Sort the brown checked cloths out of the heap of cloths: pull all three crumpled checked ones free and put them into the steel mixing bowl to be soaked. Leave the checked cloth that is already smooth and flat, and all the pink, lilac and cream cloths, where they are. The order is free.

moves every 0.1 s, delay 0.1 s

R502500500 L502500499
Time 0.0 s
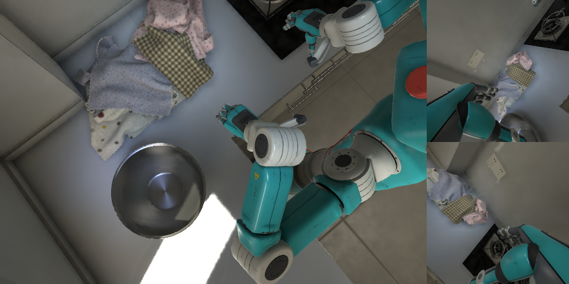C580 R540655333500600500437500577063t510492581i514569582m503570583r492570580l481569568e594627350 L510655288500600500564500423063t510508581i514431582m503430583r492430580l481431568e518648229

R502501500 L502501499
R502505500e498508501 L502505500e501504499
R502511500e497515501 L502511500e502508498
R502516500e497520501 L502517499e501515499
R502521500e497522501 L501521499e501520499
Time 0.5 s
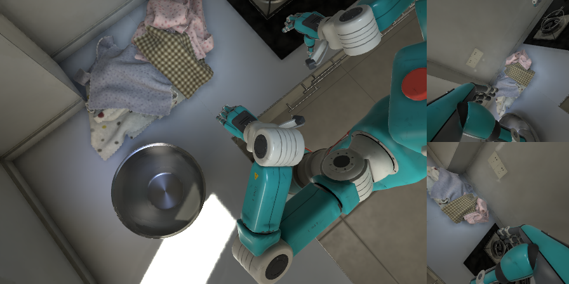C580 R540659333500600500437500577063t510492581i514569582m503570583r492570580l481569568e594630351 L510659288500600500564500423063t510508581i514431582m503430583r492430580l481431568e519650229

R501525499e497525502 L501525499e502522497
R501526499e497526503 L502526499e503521497
R502523500e497525502 L502523499e502520498
R503521500e498523502 L502521500e501519500
R502521500e498523502 L502521500e501519500
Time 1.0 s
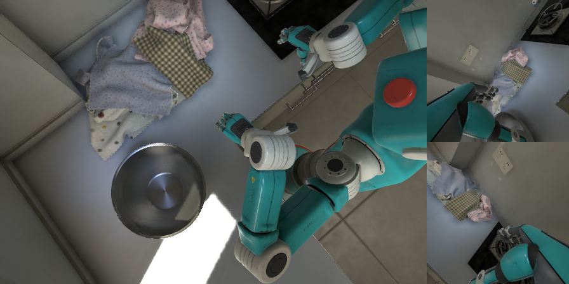C580 R540672333500600500437500577063t510492581i514569582m503570583r492570580l481569568e593642352 L510672288500600500564500423063t510508581i514431582m503430583r492430580l481431568e520661227

R502519500e497522501 L502520500e501519500
R502520500e497522501 L502520499e501519500
R502519500e498521501 L502519499e500519500
R502520500e497522501 L501520499e501518500
R502519499e497522501 L501519500e500518501
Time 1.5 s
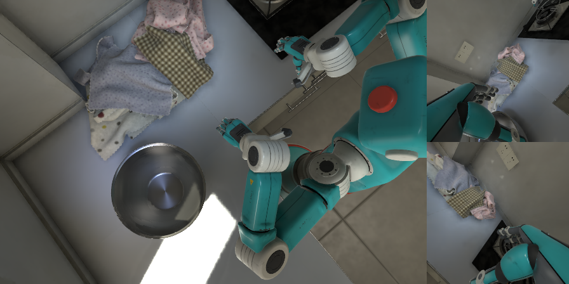C580 R540683333500600500437500577063t510492581i514569582m503570583r492570580l481569568e592654353 L510683288500600500564500423063t510508581i514431582m503430583r492430580l481431568e521671227

R501520499e497522501 L502519500e500519501
R501520500e497522501 L502519499e500519501
R502519500e498521502 L502519499e501519500
R502520500e498521502 L502520499e501518500
R502519500e498521502 L502519499e501517500
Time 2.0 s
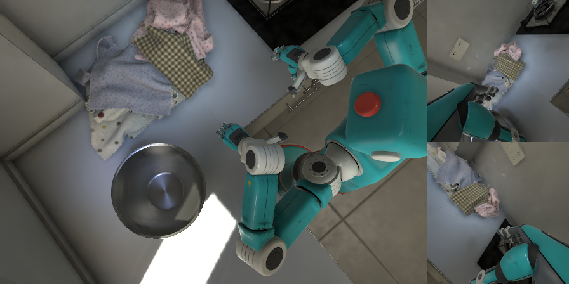C580 R540694333500600500437500577063t510492581i514569582m503570583r492570580l481569568e591665354 L510693288500600500564500423063t510508581i514431582m503430583r492430580l481431568e522680226

R502518500e497521502 L502519500e501517500
R502517499e497520501 L501518500e501517501
R502517499e498520501 L501517499e501518501
R502514499e498519500 L502514499e499518502
R502509500e498514500 L502509499e499512502
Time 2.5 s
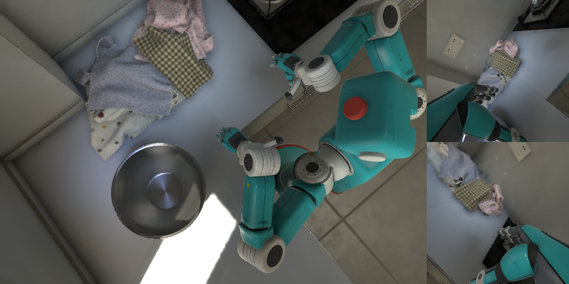C580 R540704333500600500437500577063t510492581i514569582m503570583r492570580l481569568e590676354 L510703288500600500564500423063t510508581i514431582m503430583r492430580l481431568e523690226

Re499507500 Le500504501
R502500499
R502500499
hold
hold
hold
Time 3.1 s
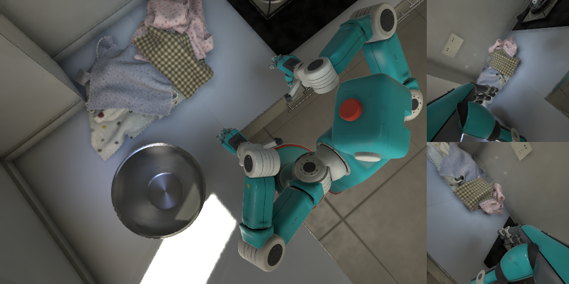C580 R540705333500600500437500577063t510492581i514569582m503570583r492570580l481569568e590679354 L510705288500600500564500423063t510508581i514431582m503430583r492430580l481431568e524692226

L501500501501500500500
L497501504503499499500
L491502509506498497500e490509505
L485504514510497494500e486513509
L481507520512497493500e483517512
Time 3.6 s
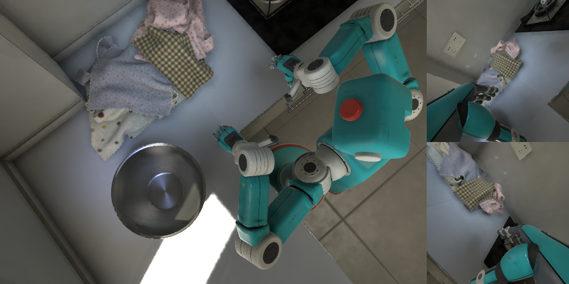C580 R540705333500600500437500577063t510492581i514569582m503570583r492570580l481569568e590679354 L507705291504600506566503425063t510508581i514431582m503430583r492430580l481431568e522694227

L478511525512496492500e480519516
L476515531512496492500e479519521
L476519538511496493500e479518526
Re499500499 L478523543508497495500e478516532
L482526547505498498500e479513536
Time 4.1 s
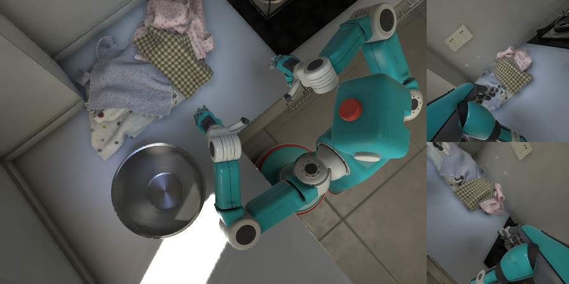C580 R540705333500600500437500577063t510492581i514569582m503570583r492570580l481569568e590679354 L494713308517595528571508430063t510508581i514431582m503430583r492430580l481431568e512703236

L486527549502499502500e482508539
L490528549500500505500e485503541
L494526546498501508500e489498539
L496523542497502512500e492495540
L497519536496503514500e496494535
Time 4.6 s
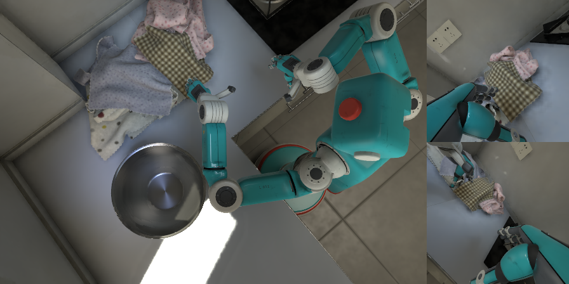C580 R540705333500600500437500577063t510492581i514569582m503570583r492570580l481569568e590679354 L487728333510595528571513430063t510508581i514431582m503430583r492430580l481431568e504706256

L497515529496504515500e498492533
L497511523496504515500e500490526
L497507517496504513500e501492522
L499504511497503510500e501495516
L500502506499502506500e500498510
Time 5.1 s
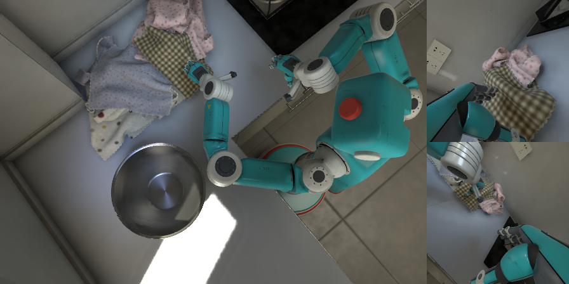C580 R540705333500600500437500577063t510492581i514569582m503570583r492570580l481569568e590679354 L484735346488597521561524424063t510508581i514431582m503430583r492430580l481431568e503702270

L501500502e502499506
L501499500500500501500
hold
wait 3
L503499499
hold
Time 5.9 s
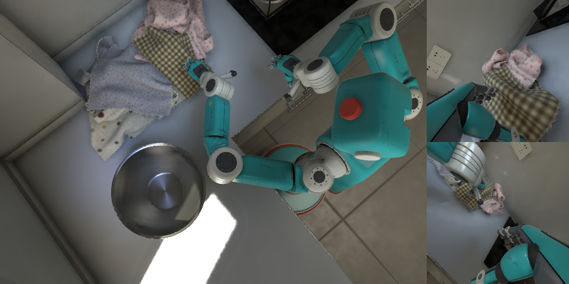C580 R540705333500600500437500577063t510492581i514569582m503570583r492570580l481569568e590679354 L483735347484597521559526423063t510508581i514431582m503430583r492430580l481431568e504701272

L503499499
hold
L502499499
hold
L501501500
L498508504
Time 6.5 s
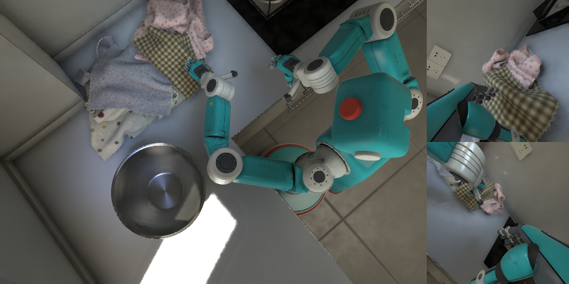C580 R540705333500600500437500577063t510492581i514569582m503570583r492570580l481569568e590679354 L484735347484597521559526423063t510508581i514431582m503430583r492430580l481431568e503701272

L495517507
L494523510
L493527511
L494528509500500500500
L496526506
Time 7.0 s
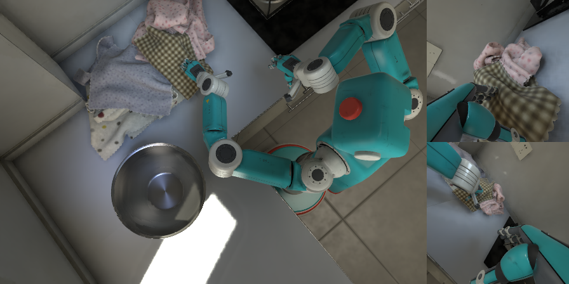C580 R540705333500600500437500577063t510492581i514569582m503570583r492570580l481569568e590679354 L480746352484597521559526423063t510508581i514431582m503430583r492430580l481431568e504706277

L498522504
L500512502500500500500
L502500500
hold
L502499499
